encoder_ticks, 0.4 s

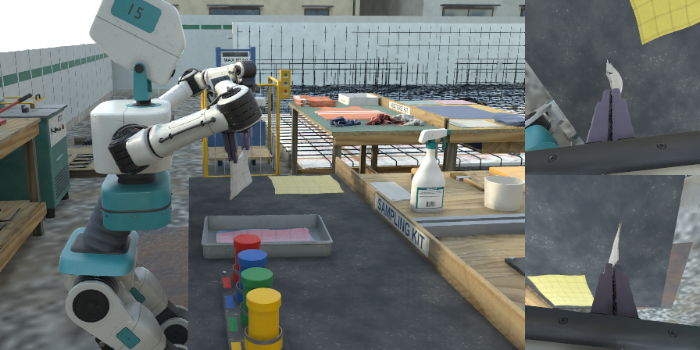R joints 114 27 -84 122 -76 68 28, 332 51 183, 16 44 -88, -95 32 -1, 2. L joints 123 53 -98 110 -64 99 -51, 391 233 184, 0 -3 -100, 95 -32 1, 2. Torso joints 267. Base. Camera 180 -1650 558, 14 96 -24, 99 -14 0
3344,2350,1093,3435,1182,2819,2364,2,3449,2656,932,3302,1317,3179,1468,2,267,0,0,2048

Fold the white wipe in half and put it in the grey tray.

3384,2438,1101,3513,1197,2863,2445,0,3442,2565,938,3263,1326,3136,1439,5,266,0,0,2048
